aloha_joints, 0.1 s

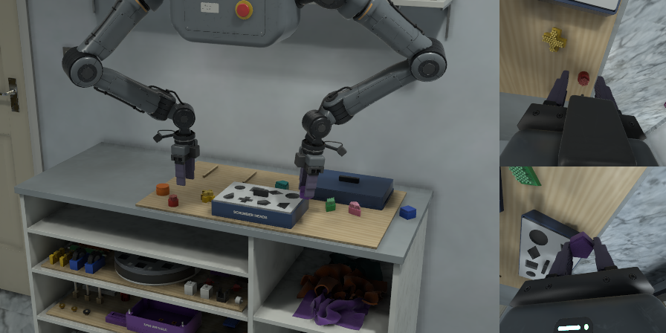R joints 38 48 -114 116 -28 -50 2, 134 -167 131, 0 11 -99, -78 -62 -7, 40. L joints -37 35 -22 113 -24 -62 -29, 130 238 105, 0 0 -100, -100 0 0, 52. Torso joints 750. Base. Camera -1766 -760 928, 87 36 -34, 38 -92 1
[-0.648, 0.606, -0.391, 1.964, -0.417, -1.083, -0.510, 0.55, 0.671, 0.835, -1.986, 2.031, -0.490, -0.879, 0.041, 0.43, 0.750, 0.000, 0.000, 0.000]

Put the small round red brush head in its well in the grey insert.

[-0.663, 0.634, -0.361, 1.881, -0.403, -0.978, -0.541, 0.55, 0.604, 0.622, -1.841, 1.954, -0.827, -0.986, 0.346, 0.32, 0.750, 0.000, 0.000, 0.000]
